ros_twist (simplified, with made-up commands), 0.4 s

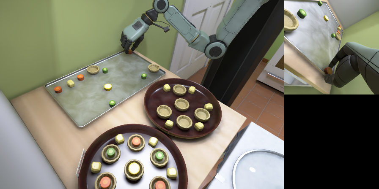R 408 -405 26, 1 -34 -94, 100 -6 3, 14, tips 19 30 148, 21 72 150, 8 53 85, -13 48 76. Base. Camera 969 167 511, -54 -44 -71, -68 73 7

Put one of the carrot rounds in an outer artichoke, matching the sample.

twist: {linear: {x: 0.007, y: 0.042, z: 0.106}, angular: {x: 0.00, y: 0.00, z: -0.02}}
gripper: {position: 0.000}
thumb: {thumb_x: 0.000, thumb_y: 0.000, thumb_z: 0.000}
index: {index_x: 0.000, index_y: 0.000, index_z: 0.000}
middle: {middle_x: 0.000, middle_y: 0.000, middle_z: -0.009}
ring: {ring_x: 0.000, ring_y: 0.003, ring_z: -0.006}
cmd_vel: {linear: {x: 0.000, y: 0.000}, angular: {z: 0.000}}
